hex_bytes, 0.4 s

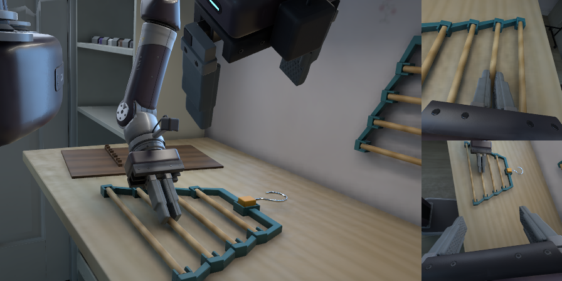R 37 35 371, -2 73 68, 82 -38 43, 94. L -52 293 669, 39 64 -67, -87 1 -50, 11. Base. Camera 315, 2 23 97, 100 -7 0

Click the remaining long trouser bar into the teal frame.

7FF80B8098008008000008277F67DB800800800FFF800800800
